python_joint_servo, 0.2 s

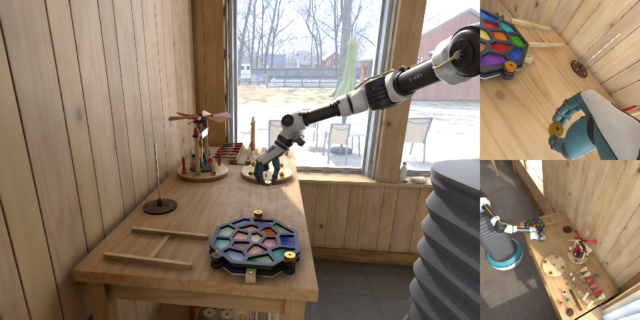R joints -14 72 67 105 -40 -46, 332 -661 89, 0 0 -100, 99 10 0, 21, tips 15 26 124, 24 62 126, 6 62 125, -10 41 57, -21 41 51. Torso joints 461. Base. Camera 578 369 489, -13 -95 -29, -99 14 0
arm.servo_j([-0.248, 1.249, 1.168, 1.841, -0.690, -0.798])
arm.gripper.move(0.021)
arm.move_thumb(0.015, 0.026, 0.124)
arm.move_index(0.024, 0.062, 0.126)
arm.move_middle(0.006, 0.062, 0.125)
arm.move_ring(-0.010, 0.041, 0.057)
arm.move_little(-0.021, 0.041, 0.051)
torso.move(0.461)
base.move(0.000, 0.000, 0.000)

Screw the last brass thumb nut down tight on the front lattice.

arm.servo_j([-0.056, 1.137, 1.204, 1.652, -0.874, -0.842])
arm.gripper.move(0.006)
arm.move_thumb(0.016, 0.037, 0.122)
arm.move_index(0.023, 0.055, 0.124)
arm.move_middle(0.006, 0.058, 0.123)
arm.move_ring(-0.010, 0.042, 0.057)
